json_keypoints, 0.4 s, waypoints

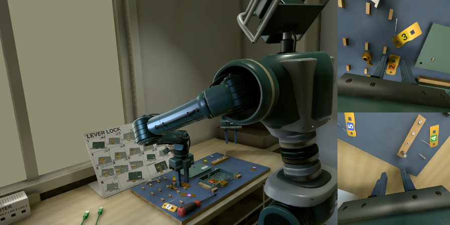R 459 -279 112, 0 0 -100, 75 66 0, 35. L 428 121 30, 0 0 -100, -1 -100 0, 35. Base. Camera -350 806 550, 76 -62 -19, -64 -77 -7
{"right": {"points": [459.0, -279.8, 231.5, 438.0, -297.8, 111.5, 479.7, -261.2, 111.5]}, "left": {"points": [428.0, 120.8, 150.2, 427.9, 93.1, 30.2, 428.4, 148.1, 30.1]}, "base": [0.0, 0.0, 0.000]}

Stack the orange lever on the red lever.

{"right": {"points": [459.2, -279.7, 231.2, 438.2, -297.7, 111.1, 479.9, -261.1, 111.2]}, "left": {"points": [427.7, 120.9, 149.2, 427.8, 102.1, 29.3, 428.1, 139.2, 29.2]}, "base": [-0.2, 0.2, 0.000]}
